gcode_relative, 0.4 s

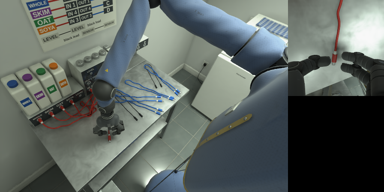R 576 115 47, 0 1 -100, -62 -78 -1, 23, tips 0 -24 159, 15 22 160, -15 22 160. Base. Camera 244 391 898, 31 -55 -77, -80 -59 10

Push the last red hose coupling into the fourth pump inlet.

G91 G1 X2.1 Y2.6 Z-30.7 A2.0 B2.6 C-0.8 S23.0
